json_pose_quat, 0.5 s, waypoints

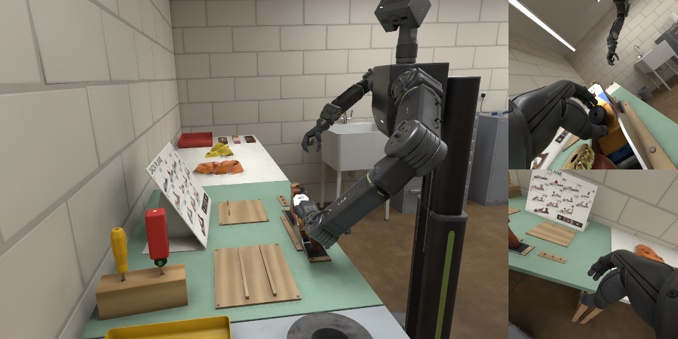R 347 -282 1027, -3 38 -93, 100 9 0, 32, tips 12 17 104, 20 62 105, 5 62 106, -8 34 56, -18 34 49. L 373 246 920, 18 -69 -71, -20 68 -71, 40, tips 13 -13 105, 20 -65 105, 6 -66 105, -8 -34 55, -18 -33 49. Base. Camera 381 1232 1357, 15 -95 -27, -99 -14 -3
{"right": {"position": [0.347, -0.282, 1.027], "rotation": [0.142, -0.664, -0.723, -0.129], "gripper": 0.032, "thumb": [0.012, 0.017, 0.104], "index": [0.020, 0.062, 0.105], "middle": [0.005, 0.062, 0.106], "ring": [-0.008, 0.034, 0.056], "little": [-0.018, 0.034, 0.049]}, "left": {"position": [0.373, 0.246, 0.920], "rotation": [0.044, -0.128, 0.915, -0.381], "gripper": 0.040, "thumb": [0.013, -0.013, 0.105], "index": [0.020, -0.065, 0.105], "middle": [0.006, -0.066, 0.105], "ring": [-0.008, -0.034, 0.055], "little": [-0.018, -0.033, 0.049]}, "base": [0.000, 0.000, 0.000]}

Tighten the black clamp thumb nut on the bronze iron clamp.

{"right": {"gripper": 0.033, "thumb": [0.012, 0.016, 0.104], "index": [0.020, 0.061, 0.105], "little": [-0.018, 0.033, 0.048]}, "left": {"position": [0.373, 0.246, 0.921], "rotation": [-0.146, -0.566, 0.729, -0.356], "thumb": [0.014, -0.012, 0.105], "little": [-0.017, -0.033, 0.050]}}
